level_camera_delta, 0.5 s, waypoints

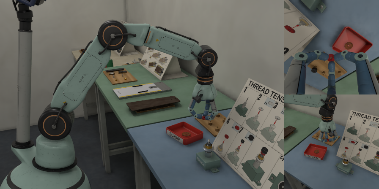R 219 565 1167, 0 100 0, -55 0 83, 16, tips 0 -17 133, 13 7 133, -13 8 133. Base. Camera 661, -2 36 93, 100 5 0

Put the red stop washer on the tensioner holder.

R481474376500500501485t500506497i492496495m508495494 B500500500
